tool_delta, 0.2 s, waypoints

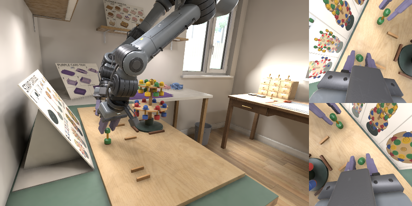R -229 256 730, 0 84 -54, -100 0 0, 34. L -163 257 573, -37 85 38, 71 0 70, 34. Base. Camera 335, 2 25 97, 100 -6 0

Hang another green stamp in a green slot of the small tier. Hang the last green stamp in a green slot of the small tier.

R500500500500500500466 L500500500500500500466 B500500500
